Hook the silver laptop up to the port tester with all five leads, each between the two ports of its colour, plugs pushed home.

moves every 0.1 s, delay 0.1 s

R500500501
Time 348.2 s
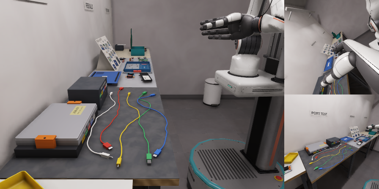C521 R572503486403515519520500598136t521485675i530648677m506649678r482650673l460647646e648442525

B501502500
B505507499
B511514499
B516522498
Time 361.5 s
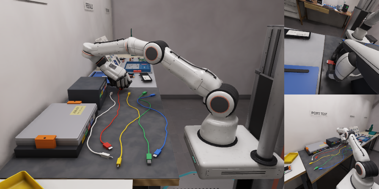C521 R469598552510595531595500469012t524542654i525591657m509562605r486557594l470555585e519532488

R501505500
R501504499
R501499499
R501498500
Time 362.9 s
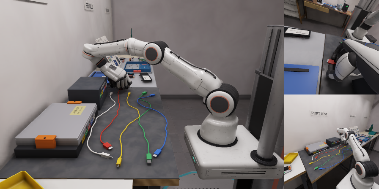C521 R469600552510595530595500468012t524542654i525591657m509562605r486557594l470555585e519532488

R502502500
hold
hold
Rt500502500i500497500
R502500499t500504500i500495500
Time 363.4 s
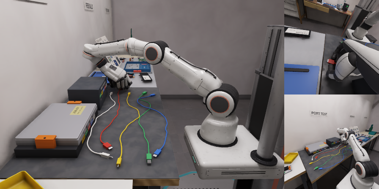C521 R469600552509595529595500468012t524542654i525590657m509562605r486557594l470555585e519532488

Rt500504500
R502500499500500500500t500504500i501495500
R503500500500497500500i501495500
R504500500501493499500t500503500i501495500
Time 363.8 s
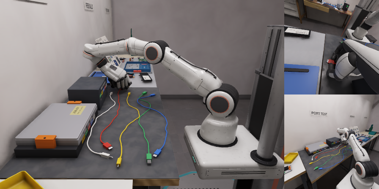C521 R469600552509595529595501469005t524547655i525585657m509561605r486557594l470555585e520531488

R504499500501487499500t500499499i500499499
R506499500501482500500t500502498i500498498m500500498r500500498l500500498
R507499500501480500500t501505498i501496497m500499495r500500496l501500496
R506498500500481500500t501506498i501495498r500500496
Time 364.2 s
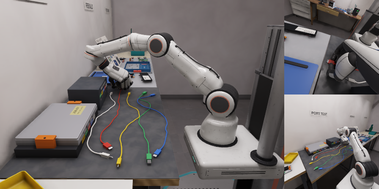C521 R470600553503595531599500490004t524547654i526583656m509562604r486557593l470555584e524523484

R505498500500485500500t501506498i501494498m500500495r500500496l501501496
R504498500500490500500t500506498m500500495r500500496l501501496
R502499500500495500500r500501496
R501499500i501493497m500500496r500501496l500501497
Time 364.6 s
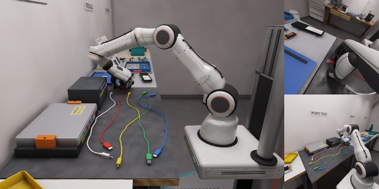C521 R472600553497595531599500510003t525547654i526583656m509561597r486557587l470556578e530513479

Rt501507498m500500496r500501496l500501497
hold
Rt501505498i501495498m500500498r500501498l500500498
Rt500502499i500498499m500500501r500500501l500500501
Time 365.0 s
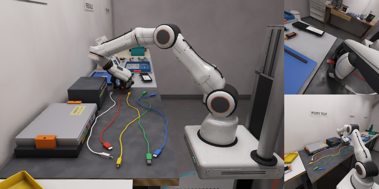C521 R472600553497595531599500510003t525548654i526583657m509561593r486558583l469557575e530513479

Rt500499500i500501500m500500502
Rt500498500
Rt500498500i500502500r500500501
Rt500497500i500503500
R501499499501500500500t500495500i499507500m500500502r500500502l501499502
R501498497505500500500t500496500m500500506r500499503l501498504
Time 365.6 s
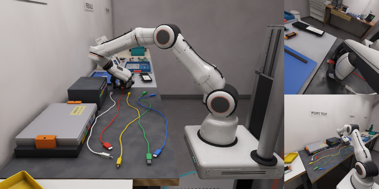C521 R472600553497595531599500510008t525544654i526586657m509561595r486558585l469558576e530513479

R500498495509501501500t500499500m500501508l501498504
R500499494509501501500m500501507r500500503l501498504
R501500496507501501500m500501505r500500503l500500503
R501501498l500500503
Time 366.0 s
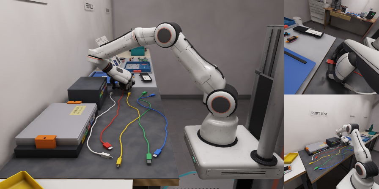C521 R472600552496591542600500509013t525542654i525591657m509562603r487557589l470555581e530511476

R501502499501500500500r499500503
R501503500r499500503l500500502
R501503500
R501504500
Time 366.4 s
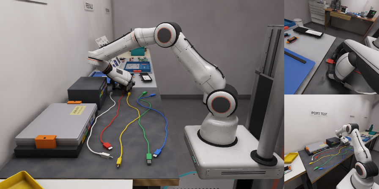C521 R471601552496590544600500509013t525542654i525591656m509562605r486557592l470555584e530511475

R501499500r500500501
hold
Ri499500500
hold
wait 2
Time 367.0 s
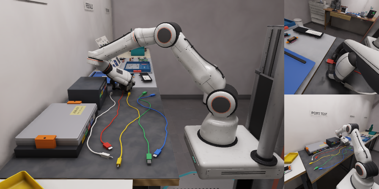C521 R471601552496590544600500509013t525543654i525591656m509562605r486557594l469555585e530511475

R500501499
R500502499
hold
Ri500499501
hold
Rt499500501
Rt500502501i500498501
Rt499504500i500495500
Rt500504500
Rt500504500i501495500
Ri500495500
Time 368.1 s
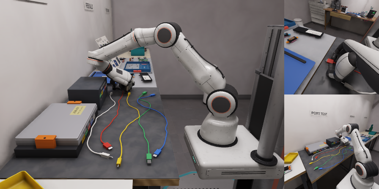C521 R471601552496590544600500509008t525545655i525587656m509562605r486557594l469555585e530511475

R502502500
Rt499498500i499500500
Rt500503498i501496498m500500499r500501499l501501499
Rt500509496i502492496m500499495r500500496l501501496
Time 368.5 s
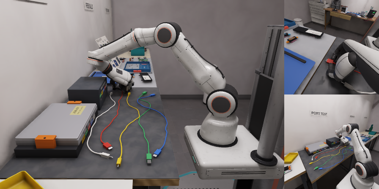C521 R471601551496590544600500509006t525546654i525584656m509562605r486557594l469555585e530511475

Rt500513495i502488495r500500496
Rm500500495r500500496l501501496
Rt501513496i502489495m500500495r500500496l501501496
Rr500501496
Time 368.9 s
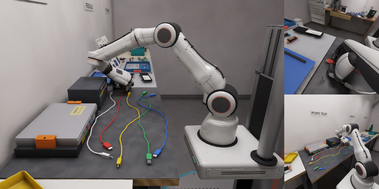C521 R471601552496590544600500509004t525547654i526583656m509561599r486557589l470557580e530511475

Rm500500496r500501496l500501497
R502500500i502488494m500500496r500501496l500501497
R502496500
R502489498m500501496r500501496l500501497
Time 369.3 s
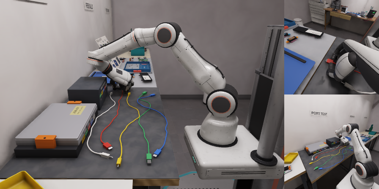C521 R471601551496590543600500509003t526548654i526583656m509561593r486558583l470558576e530511475

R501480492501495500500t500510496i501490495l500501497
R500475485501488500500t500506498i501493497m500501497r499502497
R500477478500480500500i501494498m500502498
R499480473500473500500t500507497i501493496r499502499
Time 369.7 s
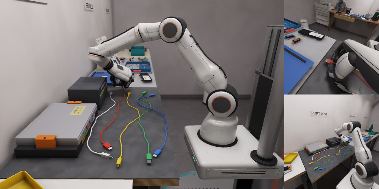C521 R471593547491590543598500522004t525548654i526583656m509563590r486559580l469559573e535506471

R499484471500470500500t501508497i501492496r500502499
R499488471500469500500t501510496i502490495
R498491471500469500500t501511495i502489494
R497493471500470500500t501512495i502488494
